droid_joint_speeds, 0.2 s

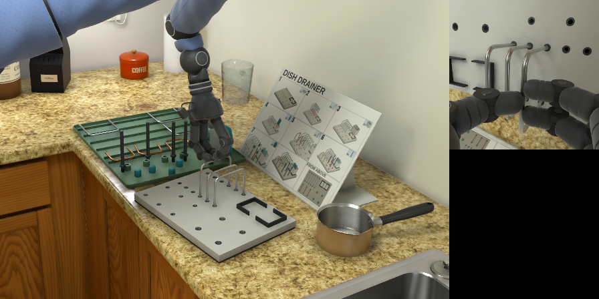R joints 114 30 -137 109 -73 7 84, 695 -332 119, -8 -35 -93, 22 91 -36, 0, tips 0 -12 159, 15 9 160, -15 9 159. Torso joints 844. Base. Camera -488 -1189 839, 74 52 -43, 59 -81 4

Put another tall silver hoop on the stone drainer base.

[0.01, 0.15, 0.03, 0.04, 0.12, -0.03, -0.08, 1.00, 0.000, 0.016, -0.004, 0.000, 0.000, 0.000, 0.000, -0.010, -0.004, 0.000, 0.000, 0.000, 0.00]
